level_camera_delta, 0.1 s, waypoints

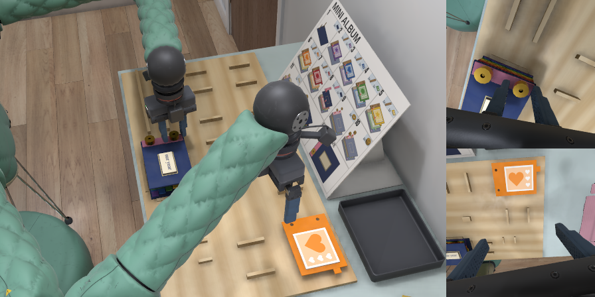R 78 826 676, 0 100 0, 39 0 -92, 110. L -141 996 1005, 0 100 0, 92 0 40, 37. Camera 1065, -1 72 69, 100 2 0

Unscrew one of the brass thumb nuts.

R500500500500500500500 L501500500500500500464
